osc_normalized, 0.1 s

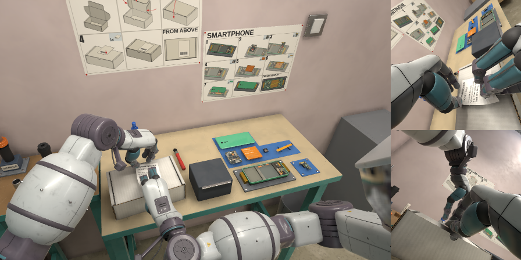R 658 182 103, 88 6 -47, 46 3 89, 0, tips 22 50 153, 30 66 154, 6 66 154. L 750 185 112, 25 4 -97, -45 89 -8, 22, tips 21 -37 153, 30 -79 155, 6 -80 154. Base. Camera 123 214 712, 75 -25 -61, -31 -95 2

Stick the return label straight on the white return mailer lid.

[-0.005, -0.009, -0.001, 0.000, 0.000, 0.041, 1.00, 0.000, 0.000, 0.000, 0.000, 0.000, 0.000, 0.000, 0.000, 0.000, -0.002, -0.006, -0.005, 0.000, 0.000, 0.000, 0.63, 0.000, 0.000, 0.000, 0.000, 0.000, 0.000, 0.000, 0.000, 0.000, 0.000, 0.000, 0.000]
